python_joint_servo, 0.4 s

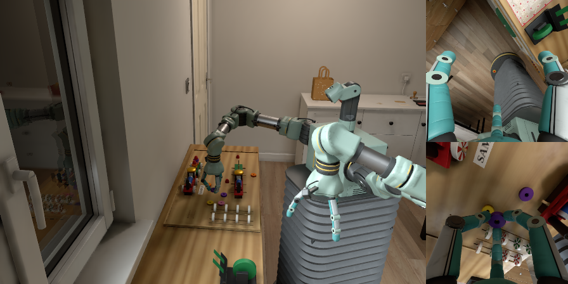R joints 98 49 -105 103 -116 95 47, 496 -271 863, 1 0 -100, -92 38 -1, 26, tips 0 -21 146, 18 10 146, -18 11 146. L joints 149 66 -118 105 -116 141 -48, 363 399 1131, 0 0 -100, 85 -52 0, 142, tips 0 82 147, 71 -41 147, -71 -41 147. Torso joints 296. Base. Camera 849 1094 1697, -23 -89 -39, -97 25 0
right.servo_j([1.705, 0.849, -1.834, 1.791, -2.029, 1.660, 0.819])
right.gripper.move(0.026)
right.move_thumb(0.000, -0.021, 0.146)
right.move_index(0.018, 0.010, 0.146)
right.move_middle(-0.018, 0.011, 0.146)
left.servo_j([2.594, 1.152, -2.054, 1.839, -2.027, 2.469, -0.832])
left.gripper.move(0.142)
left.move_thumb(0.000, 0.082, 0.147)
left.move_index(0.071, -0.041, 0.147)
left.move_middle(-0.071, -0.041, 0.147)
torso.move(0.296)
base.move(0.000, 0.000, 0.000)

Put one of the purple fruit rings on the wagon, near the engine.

right.servo_j([1.862, 1.214, -1.883, 2.054, -2.065, 1.794, 0.668])
right.gripper.move(0.012)
right.move_thumb(0.000, -0.011, 0.141)
right.move_index(0.005, 0.003, 0.140)
right.move_middle(-0.006, 0.003, 0.140)
left.servo_j([2.592, 1.150, -2.055, 1.837, -2.027, 2.467, -0.832])
